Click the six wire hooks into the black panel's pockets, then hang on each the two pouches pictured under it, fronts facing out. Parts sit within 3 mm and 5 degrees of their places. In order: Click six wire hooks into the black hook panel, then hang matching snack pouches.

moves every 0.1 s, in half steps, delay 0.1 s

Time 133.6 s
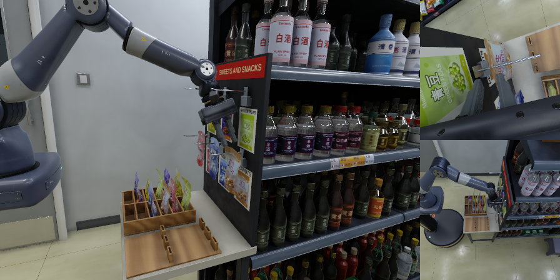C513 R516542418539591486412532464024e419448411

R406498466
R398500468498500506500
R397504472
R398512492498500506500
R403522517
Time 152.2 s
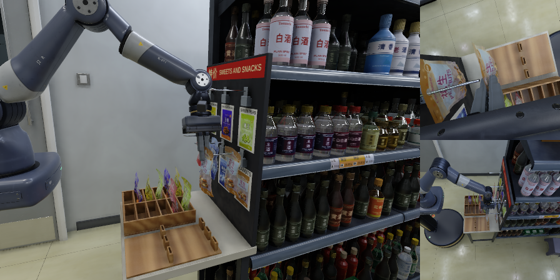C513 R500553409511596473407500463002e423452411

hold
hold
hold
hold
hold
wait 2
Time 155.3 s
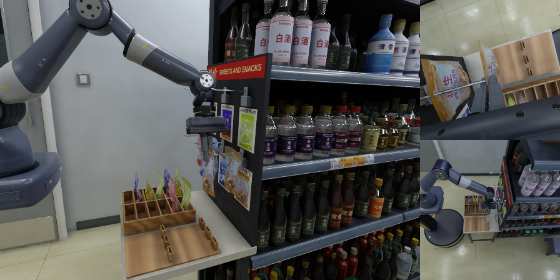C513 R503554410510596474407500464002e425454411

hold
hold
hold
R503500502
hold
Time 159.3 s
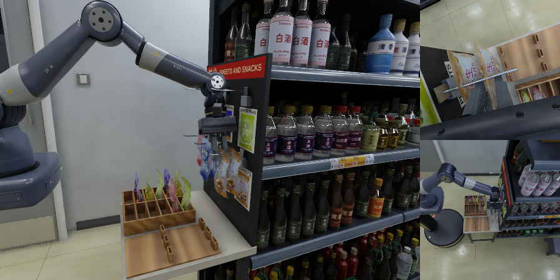C513 R512553414514596475405506468018e430459413

R494462508505500486500
R494454508505502482500
R493454510505500482500
R494464508504500488500
R498480503502500494500
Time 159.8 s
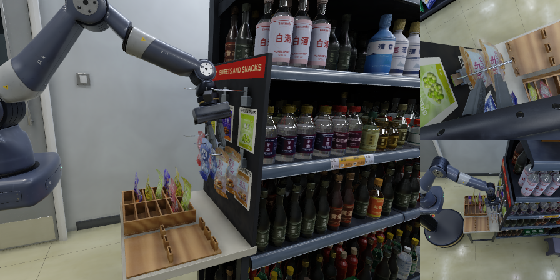C513 R511543417527594479407520469018e421450412

hold
hold
R494498498
R472498491501498498500
R449498482502496497500
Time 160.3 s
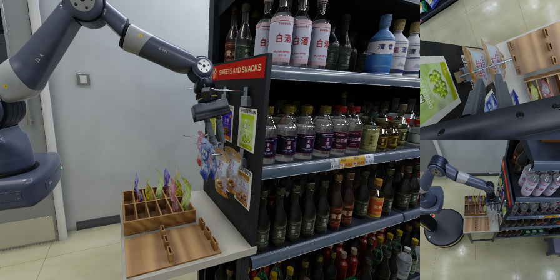C513 R509542416528594480408521468018e419448411

R427498471502496494500
R413502471503496492500
R410508489503494495500
R416518512502496497503
R430530544500498500500
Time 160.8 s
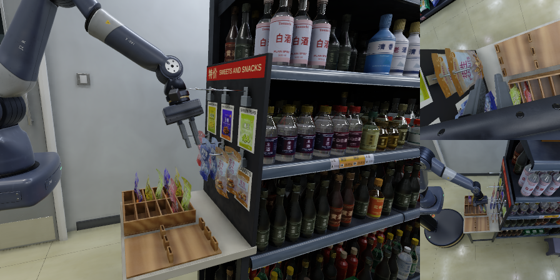C513 R487544413534593484410527465021e403437408

R444538566
R453544577
R457546582499500502500
R460544582
R459546579500500503503
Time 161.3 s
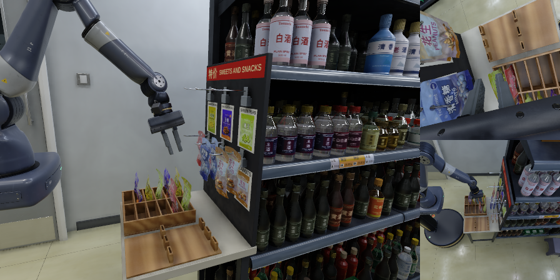C513 R474556433534593483410526464021e403439419

R467554572500500503500
R476562562500500503500
R490568546
R499566529
R505554513
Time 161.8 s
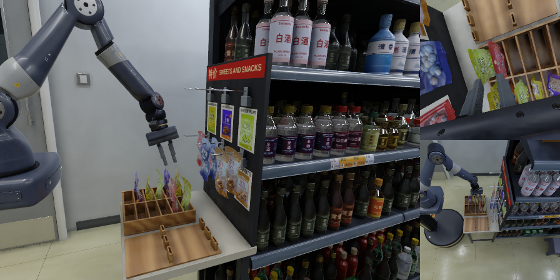C513 R468573448532593483410524464024e410449432

R505538506
R504518501
R501504498
hold
hold
R497510493494500513500
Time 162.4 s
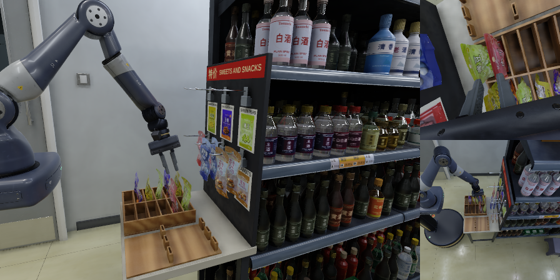C513 R469579449532593483410524464024e413452434

R495524487489500526500
R496536485489500529500
R498542486493500524500
R499546484495500514500
R500546483
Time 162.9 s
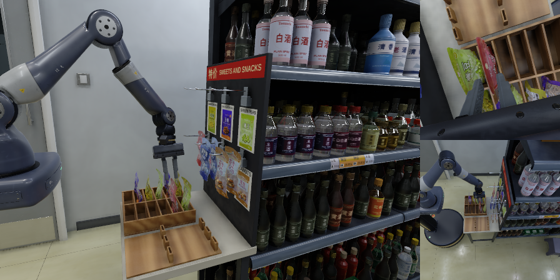C513 R469587446513596475407503463024e422462436

R499542484
R499532487
R499518492
R500504497500500500500
hold
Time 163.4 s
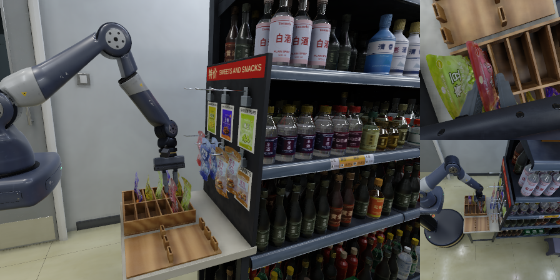C513 R469596444512596474407501463024e425467437

R498498499500500500476
hold
hold
hold
hold
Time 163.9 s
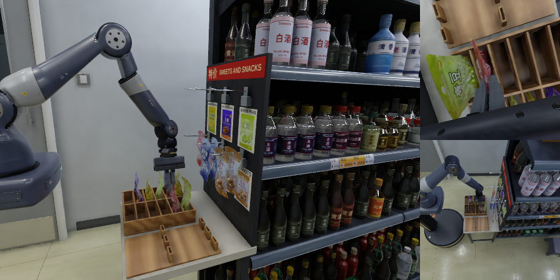C513 R469596444512596474407501463002e425467437

hold
hold
hold
R501476498502500494500
R501454498506500487500
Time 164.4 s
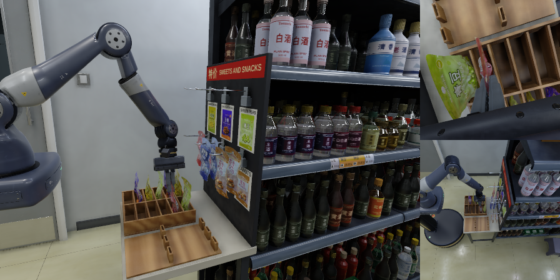C513 R469596444512596474407502463002e425467437

R500434500508500481500
R500424500507500480500
R500418500
R500414500500500500500
R500412500499500504500
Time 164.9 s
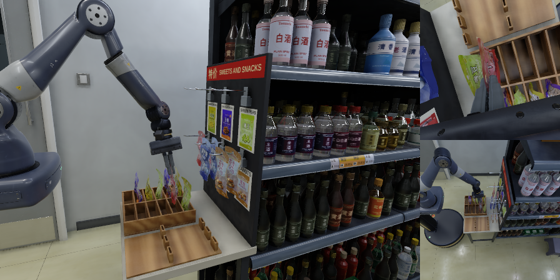C513 R470576444524595479408515463002e415453432

R498410499498500506500
R496416502497500508500
R496422509497500508500
R489444529
R484466550499500502500
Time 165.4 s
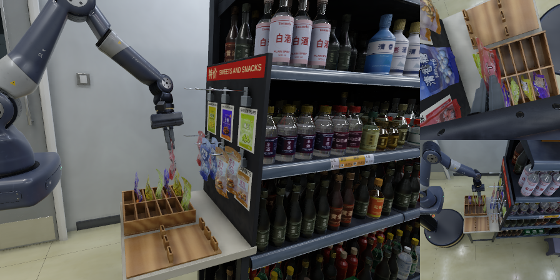C513 R469553447519596478408509463002e404442426

R481484569
R479498578
R491504579499500502500
R504506571499500504500
R521506554500500507500
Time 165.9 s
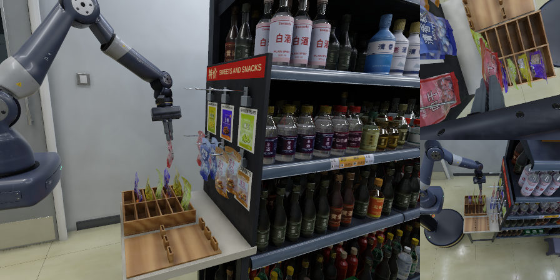C513 R465552466518595476407508463002e403445434

R534506536498500510500
R537506521498500510500
R531506512498500506500
R517502504
hold
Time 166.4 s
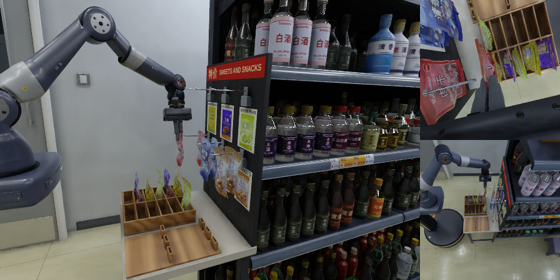C513 R474554475510596474407500463002e411456442

R498498496500500500500
hold
hold
R504496501
R510496502499500502500
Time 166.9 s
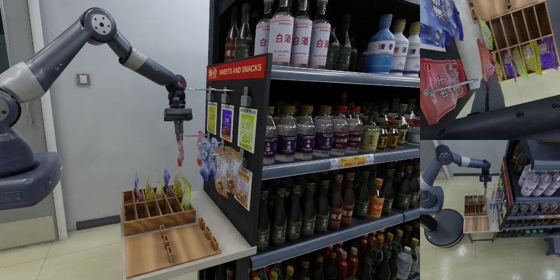C513 R474554474510596474407500463002e411456442

R513500502
R512502501
R509500501
R509502501
hold
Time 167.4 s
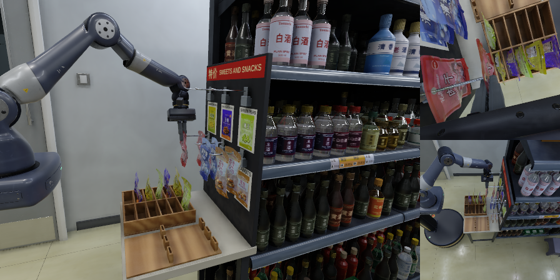C513 R477554476510596473407499463002e414459443

R501498498
hold
hold
hold
hold
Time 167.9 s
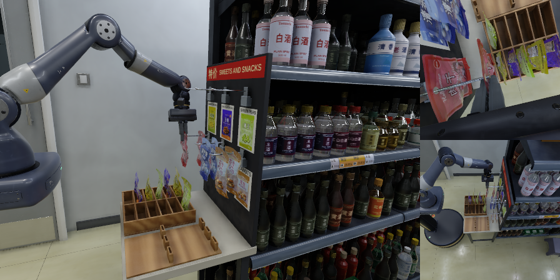C513 R478554476510596473407499463002e414459443

hold
R498498496
hold
hold
hold
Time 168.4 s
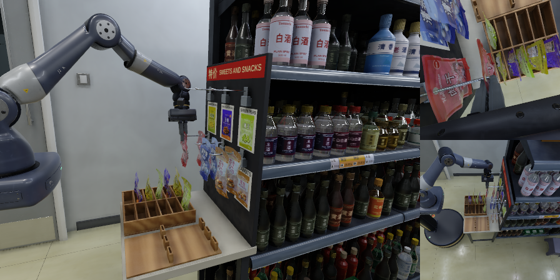C513 R478554476510596473407499463002e414459443

R517500504501494498500
R535502510502488497500
R541502511502486494500
R535500510502484494500
R518498505
